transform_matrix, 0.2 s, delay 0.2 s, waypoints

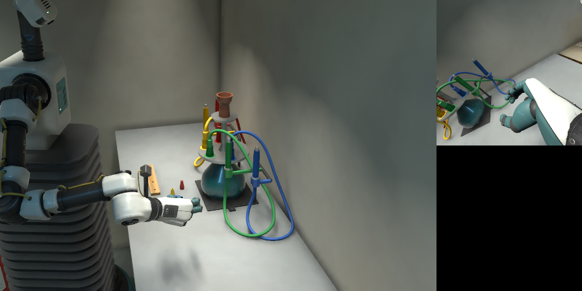R 528 -337 212, 14 90 -42, 98 -19 -10, 32, tips 15 23 124, 23 71 125, 7 71 126, -10 41 66, -21 39 60. Base. Camera 633 -1405 922, -1 90 -44, 100 2 1
matrix: 0.173 0.976 0.135 0.528 0.394 -0.195 0.898 -0.337 0.903 -0.102 -0.418 0.212; gripper: 0.032; thumb: 0.015 0.023 0.124; index: 0.023 0.071 0.125; middle: 0.007 0.071 0.126; ring: -0.010 0.041 0.066; little: -0.021 0.039 0.060
base: 0.000 0.000 0.000

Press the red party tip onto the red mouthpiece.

matrix: 0.229 0.973 0.042 0.458 0.649 -0.185 0.738 -0.331 0.725 -0.142 -0.674 0.148; thumb: 0.016 0.023 0.125; little: -0.022 0.039 0.060
base: 0.000 0.000 -0.001
